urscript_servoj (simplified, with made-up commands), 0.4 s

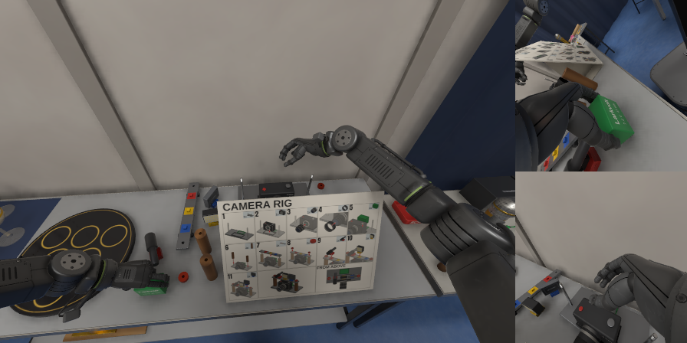R joints 66 25 -64 65 95 -48 18, 644 -21 1030, -24 64 -73, 94 34 -1, 20, tips 12 23 105, 20 55 105, 5 56 105, -9 33 56, -19 34 49. L joints 3 92 -56 115 140 -19 -117, 297 325 844, 21 -3 -98, -18 98 -7, 67, tips 13 0 105, 19 -82 106, 5 -78 106, -8 -35 49, -18 -34 44. Torso joints 792. Base. Camera 136 11 1466, 71 8 -70, 11 -99 0
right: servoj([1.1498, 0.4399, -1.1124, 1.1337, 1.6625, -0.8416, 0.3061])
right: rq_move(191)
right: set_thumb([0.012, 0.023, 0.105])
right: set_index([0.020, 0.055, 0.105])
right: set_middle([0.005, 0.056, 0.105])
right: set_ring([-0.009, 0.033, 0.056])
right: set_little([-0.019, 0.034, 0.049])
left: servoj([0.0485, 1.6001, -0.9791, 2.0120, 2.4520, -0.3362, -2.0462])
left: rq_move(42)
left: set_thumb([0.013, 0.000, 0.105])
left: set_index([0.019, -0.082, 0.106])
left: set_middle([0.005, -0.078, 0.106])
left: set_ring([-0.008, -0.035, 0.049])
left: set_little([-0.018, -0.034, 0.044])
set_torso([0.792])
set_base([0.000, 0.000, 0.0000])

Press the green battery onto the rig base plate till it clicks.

right: set_thumb([0.012, 0.023, 0.104])
right: set_index([0.020, 0.056, 0.106])
right: set_middle([0.005, 0.055, 0.105])
right: set_ring([-0.009, 0.034, 0.055])
right: set_little([-0.018, 0.034, 0.048])
left: servoj([0.1623, 1.6184, -0.9172, 2.0212, 2.6280, -0.3414, -2.0714])
left: rq_move(97)
left: set_thumb([0.014, -0.029, 0.102])
left: set_index([0.019, -0.065, 0.107])
left: set_middle([0.005, -0.067, 0.105])
left: set_ring([-0.008, -0.036, 0.048])
left: set_little([-0.018, -0.035, 0.043])
set_base([0.000, 0.000, 0.0005])
